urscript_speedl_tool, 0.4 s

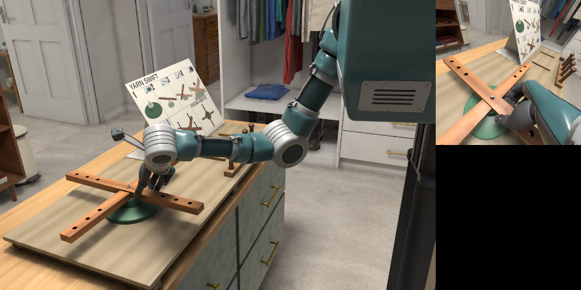R -216 515 884, -40 92 1, 15 5 99, 26, tips 24 24 127, 23 67 125, 5 61 122, -12 55 118, -21 38 54. Base. Camera 619, -2 40 91, 100 4 0

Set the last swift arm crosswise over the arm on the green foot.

speedl(in_tool([-0.004, -0.001, 0.010, 0.00, 0.00, 0.00]), a=5)
rq_move(226)
set_thumb([0.000, 0.000, 0.000])
set_index([0.000, 0.000, 0.000])
set_middle([0.000, 0.000, 0.000])
set_ring([0.000, 0.000, 0.000])
set_little([0.000, 0.000, 0.000])
set_base([0.000, 0.000, 0.000])
